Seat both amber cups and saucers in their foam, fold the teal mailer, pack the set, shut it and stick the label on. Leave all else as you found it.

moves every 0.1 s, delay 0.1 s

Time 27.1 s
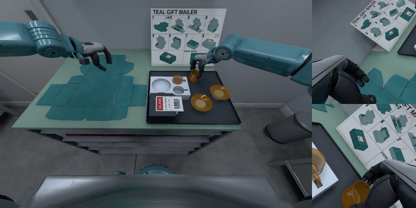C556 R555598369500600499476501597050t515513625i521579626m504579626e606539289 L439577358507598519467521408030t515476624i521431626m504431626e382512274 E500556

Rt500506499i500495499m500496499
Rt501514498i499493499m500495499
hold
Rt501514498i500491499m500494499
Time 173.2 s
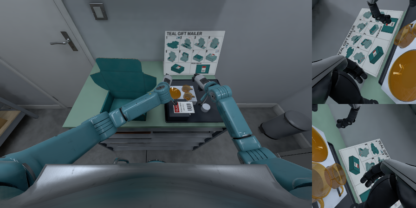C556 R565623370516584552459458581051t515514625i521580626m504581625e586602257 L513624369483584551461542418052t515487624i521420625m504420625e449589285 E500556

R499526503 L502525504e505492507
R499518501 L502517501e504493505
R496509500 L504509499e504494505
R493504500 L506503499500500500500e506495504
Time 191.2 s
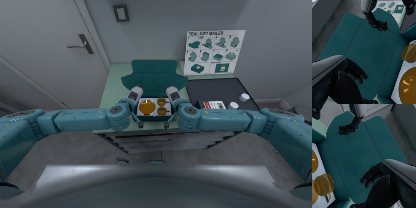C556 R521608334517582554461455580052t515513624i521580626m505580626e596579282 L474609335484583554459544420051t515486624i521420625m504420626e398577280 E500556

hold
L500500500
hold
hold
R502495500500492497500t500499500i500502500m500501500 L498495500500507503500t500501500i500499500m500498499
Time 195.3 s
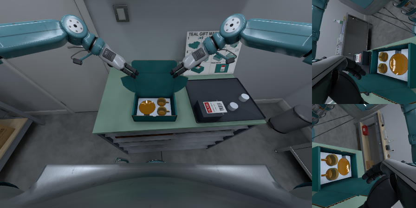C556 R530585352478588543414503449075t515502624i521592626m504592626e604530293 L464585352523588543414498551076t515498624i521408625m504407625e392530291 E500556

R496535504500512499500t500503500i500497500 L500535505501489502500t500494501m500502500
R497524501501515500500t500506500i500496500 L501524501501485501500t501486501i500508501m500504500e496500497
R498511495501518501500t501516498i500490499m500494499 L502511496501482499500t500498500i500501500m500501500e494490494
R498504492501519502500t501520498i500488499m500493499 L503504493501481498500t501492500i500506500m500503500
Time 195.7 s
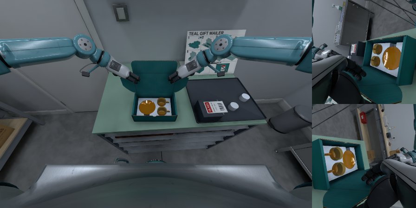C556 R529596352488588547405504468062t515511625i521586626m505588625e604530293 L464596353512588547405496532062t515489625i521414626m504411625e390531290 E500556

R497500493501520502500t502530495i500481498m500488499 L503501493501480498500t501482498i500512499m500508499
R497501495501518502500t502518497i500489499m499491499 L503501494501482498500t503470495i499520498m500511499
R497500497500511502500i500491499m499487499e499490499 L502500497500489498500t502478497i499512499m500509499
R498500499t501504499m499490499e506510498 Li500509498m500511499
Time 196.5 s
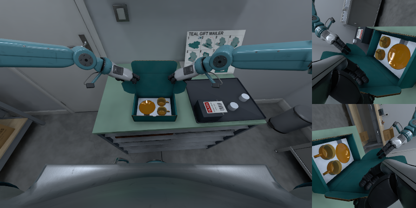C556 R528596350496587549400501491027t514527623i521568624m505571624e608530290 L465596350503587550400499509028t514472623i520432624m504426625e390523289 E500556

Ri500502501m500500501e506523496 L500500501500499500500t501501501i500499501
R499501499501505500500t501496501i500504500m499503501e504516497 L501501500500495500500t501505501i500496501m500499501e503492501
R498501497500510501500t501489501i500509500m499509501 L502501498500490499500t501511501i500490501m500494501e508482502
R497501496500512501500t501495501i500505501m499505501 L502501497500488499500t501505501i501495501m499497501e512477503
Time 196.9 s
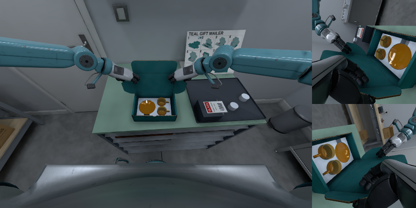C556 R528596350499587550400501498036t513522624i521573625m504572625e609536289 L465596350501587550400499502036t513478624i521427625m505427625e391519289 E500556

R496501497500513501500t502494500i500504500m500505500 L504501496499487499500t502507501i501495500m499495501e506490502
R495501496499515500500t503492500i500506500m500509500 L505501496499485500500t503509500i500494500m499491501e495513500
R494500497498517500500t503496500i500502500m500506501 L505500497499483500500t503505499i500498499m499495500e491525500
R493500497499518501500t504495500i500503500m499509501 L505500498499481499500t504505499i500497500m500493500
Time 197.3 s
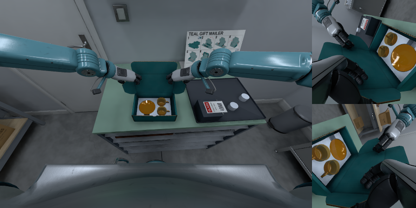C556 R527596348509587548402501518052t513512624i521580626m505578625e608537290 L466596348491587548402499482052t513488624i521420626m504422625e391521290 E500556

R493500497498519501500t504499500i500499500m499505501 L507499498498480499500t504500500i500501500m500496500
R491499497497520502500t504500500 L509498498497480498500
R489499498495520503500t502502500m500502501 L510499498496480497500t502497500m499499500
R488499498494519503500t502515499i500491499m500496500 L511499498495481497500t501485499i500508499m500504500
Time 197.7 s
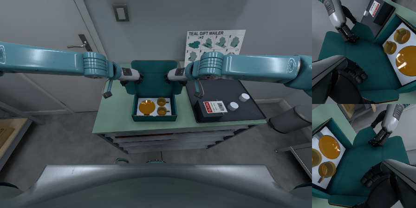C556 R523596346519590540411499545054t515511624i521579626m504581625e604540293 L469596346481590540410500456053t515489624i521421626m504420625e393527292 E500556

R489499498495517505500t502528495i500483497m500491498 L511499498495483495500t502473495i499516497m500508498
R490498497499511509500t503536491i499478495m500488497 L510498497499489490500t503464491i499522495m500511498
R491497496504505514500i499485496 L509497497504495486500t503472492i499516496m500509498
R492497496507501517500t500489503i500509503m500499502 L508497497507499483500t499511503i501492502m500500502
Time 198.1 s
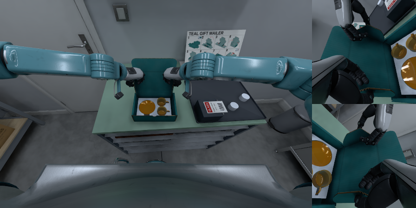C556 R519595345513593535420489559008t516541619i520558621m504570623e602544294 L474595345487593535420511441008t517459619i520442621m504430623e394532293 E500556

R494498497505500513500t499476506i501514504 L506498498505500487500t498524506i501486504m500497502
Rt499472506i501513503m500503502 Lt498528506i501486504
R499500501501500501500t500482502 Lt500518502i500495501
Ri500501500 L500501500i500499500
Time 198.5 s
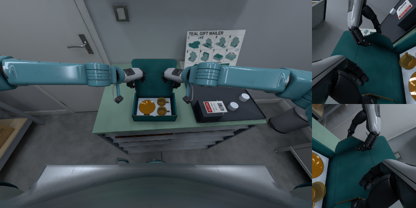C556 R517594344503592539422477558043t515514625i521572625m504572625e605548291 L476594345497592539422522442043t514486625i521427626m504428625e390537290 E500556

Lt501503500
Rt500501500 L500500500t502498500
R500500500t500505500 Lt502495500
Rt500507499 Lt502493500
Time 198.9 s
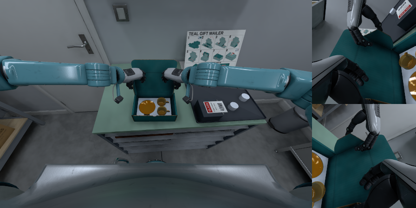C556 R517594344503592540422477558047t515511625i521572625m504572625e605548291 L476594345497592539422522442046t514489625i521428625m504427625e390537290 E500556

R500500500501500501500t501508499 L501500500501500499500t502492499
R499500500501500503500t501501499i500499500m500498500 L502499499502501497500t501499499i500501500m500501500
R493500501t501504500i500498500 L507500500t501496499i500502500
R487500503t501512499i500492499m500496499 L512500503t501488498i500507499m500503499
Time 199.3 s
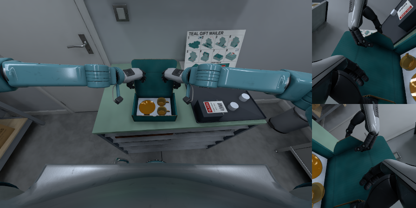C556 R516594345501591540422475558042t515514624i521572625m504571625e605549291 L477594345500591541422525443042t515485624i521428625m504428625e390538290 E500556

R498500501t502521496i500488497m500494498 L501500502t502479497i500511498m500505499
R517499497500499500500t502524494i500487496m500493497 L482499498t502475494i500513496m500507498
R532496494500495498500t502514496i500494498m500497499 L469495494500505502500t501485497i500507498m500503499
R536491493500490496500t500499501i500505502m500503501 L465492492500511505500t500501501i500496501m500499501
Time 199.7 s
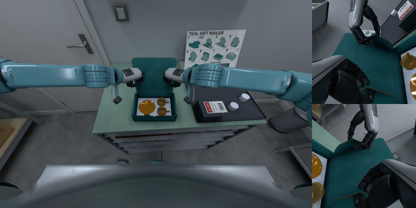C556 R521594344500591540421476556011t516536620i521558622m504564623e609548288 L472594344500591541420524445011t516463620i521441622m504434623e386537287 E500556

R525485487499493497500t499486504i500514503m500509502 L473493484501512505500t499515504i500486503m500492502
R509480479497500500500t499487504i500511503m500505502e513484489 L486497472502509504500t499514504i500490503m500496502e483490479
R496478480494507503500t499490502i500508501m500505501e502486500 L496507469503511505500t499513502i500492502m500495501
R490478490492512505500t500497500i500502500m500501500e493489509 L500517475505514507500t500504500i500499500m499500500
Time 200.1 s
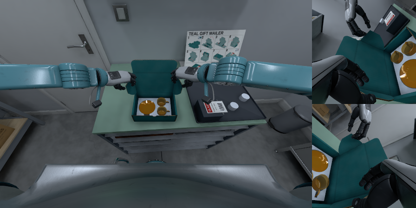C556 R527586337500593537419478555033t515523624i521571625m504571625e615541283 L464593335500590544411520460034t515477625i521429626m504428626e379532278 E500556

R487478499490514505500t500498500i500501500m500501500e487491515 L502524481506516508500i500499500m500499500
R486477502490514505500t500501500m500499500 L502525483506517508500t500499500m500501500
R486478502490514506500t500500501 L502524484506517508500t500499500
R486479503491514506500t500501500i500499500 L501523485506517508500
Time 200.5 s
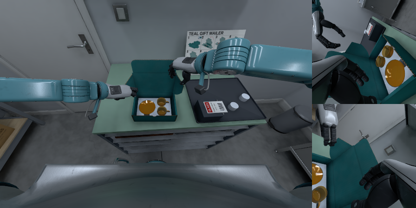C556 R521577336498597524434481573035t515522624i521572625m504572625e609537289 L465602327502586552402512484035t515479624i521428626m504428626e378535277 E500556

R486481505495514506500 L501520488505513507500
R485482506500515505500 L501517492504508504500i500501500
R485485507505516505500 L502514494504503502500
R484487508508516505500 L501512495503500501500
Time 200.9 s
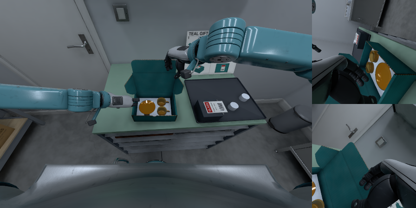C556 R515569339495597522453478586034t515523624i521571625m504571625e601535295 L466610324503582557400505498035t515478624i521429626m504428626e378539278 E500556

R484488510509516505500 L500510497503498500500
R484489511510517504500e470497516 L500510499503497499500
R483490511510517504500e470497515 L500509500503497499500
R483489511511516505500e466499514 L500509500503498499500
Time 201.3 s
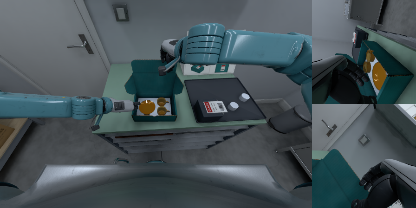C556 R508565344496593537477464590034t515523624i521571625m504571625e589534302 L466614323501579561400506495034t515478624i521429626m504428626e378546276 E500556

R484490512510516505500e466500512 L500509500503498499500
R486493512510516504500e466501511 L500510500503498500500t500498500i500502500m500502500
R489496512507512503500 L501514502t500496499i500503499m500502499
R493501512504506501500 L501523502501499500500t500499500i500502500m500502500
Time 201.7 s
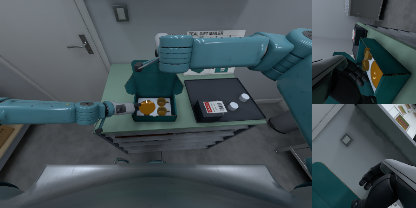C556 R502561349499587549499451587034t515522624i521571625m504571625e577534306 L466619323500577564400506493032t515477624i521431625m504430625e379551275 E500556

R497504513 L502526504t500498500
R499508512 L502527504t501491498i500506499m500503499
R500506508 L501518503t500500501i500501500m500501500
Lt500498500i500502500m500501500
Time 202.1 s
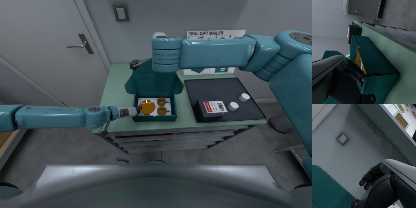C556 R501563354500587550500450587034t515522624i521571625m504571625e575536306 L467628325500577564401506492023t516471623i521435625m504432625e381558275 E500556

Lt501488497i500508498m500505499
Lt499500500i500500501m500501500
Li500498500m500501500
Lt499507502i500495501
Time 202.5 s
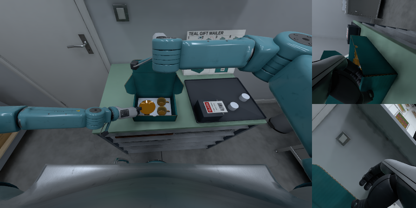C556 R501563354500587550500450587034t515522624i521571625m504571625e575536306 L467629325500577564401506492020t515470624i521436625m504434625e381559275 E500556

hold
hold
hold
R500509501 Lt500499500i500501500m500501500
R500517501t500507499i500496500m500498500 Lt500498500i500502500m500502500
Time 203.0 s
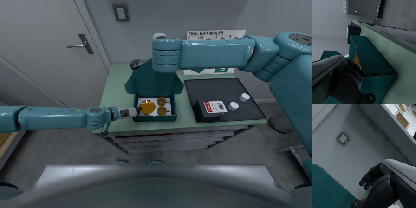C556 R501564354500587550500450587034t515523624i521571625m504571625e575537306 L467629325500577564401506492024t515473625i521434625m504434625e381559275 E500556

R500522501t500502500i500498500 Lt501494499m500501500
R501520501t500504500i500495500m500495500e501509499 Lt500498500m500501500
R500513500t500500501i500498500m500498500e499503500 Lt500494499i500503500m500501500
R500504500t501512497i500491498m500496499 L501499500t500501500i500500501
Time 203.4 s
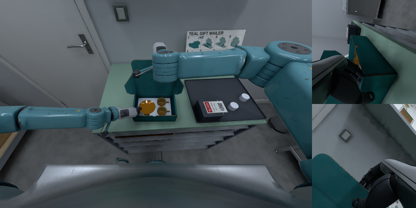C556 R502572354500586550500450586026t515526624i521567625m504568625e575541306 L467629325500577564401506492018t515469624i521436625m504435625e381559275 E500556

Rt500501500i500498500m500498500 Li500499500
Rt500505499i500497500m500498500 Lt500500501i500503500m500502501
Rt501512497i500493498m500495499 Lt500497500i500507499m500504500
Rt499501501i500497501m500496501 Lt500496500i500505500m500505500
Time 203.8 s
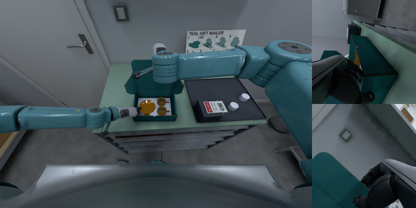C556 R502572354500587550500450587015t516534623i521562625m504565625e575540306 L467628325500577564401506492015t515468625i521439625m504437626e381558275 E500556

Rt499500502i500498501m500496501 Lt500495500i500505500m500506500
Rt499497502i500499501m500497500 Lt500496500i500499500m500505500
Rt500502501i500495500m500494500 Lt500496500i500499500m500499500
Rt500505500i500495500 L499501500t500495498i500505498m500503498
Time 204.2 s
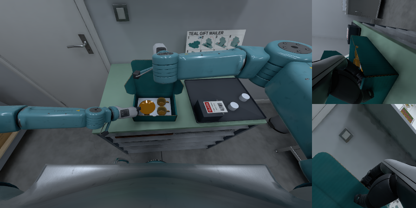C556 R502572354500587550500450587009t515535624i521558625m504560625e575540306 L467628325500577564401506492009t515465625i521441625m504441626e381558276 E500556

Rt500505500i500495500m500495500 Lt502483493i499514495m500508496
Rt500505500i500494500m500495500 Lt503472487i499521491m501513494
Rt500500499i500499500m500495500 Lt504469485i498522490m501514494
Rt501509497i499493498m500498499
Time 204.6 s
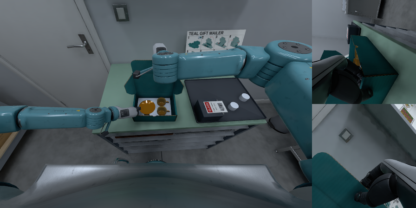C556 R501572354500587550500450587003t515537625i521556627m504554626e575540306 L467628325500577564401507492004t516463624i527445624m505442625e381559275 E500556

Rt502523491i498485493m500495497 Lt503469484i493519491
Rt504534483i498479489m500492494 Lt504469484m500512494
Rt504535482i499479488m500491494
R500500498i499479489m501490494
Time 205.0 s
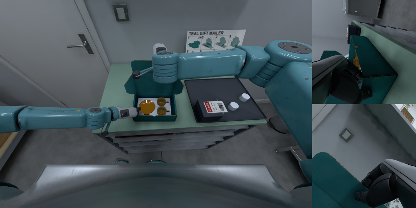C556 R502572354500587550500450587000t515540624i521553625m504554625e575540306 L467629325500577564401506492004t513462623i519444625m505442625e381559275 E500556

R500503486505500500500t504532483
R500508474509500500500
R500515469513500500500t504531484
R501522472516501500500
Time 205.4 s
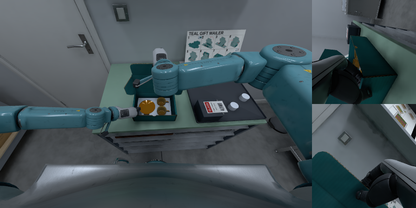C556 R501574346500580560500440580000t516542623i521553625m505554625e574544306 L467629325500577564401506492004t513462623i519444625m505442625e381559276 E500556

R501527480517500499500e488519499
R500528489517500499500
R500530495517500499500e489526496
R500531497515500499500t503520490i498480491m499489495e491532494 Lt508470485i501521490
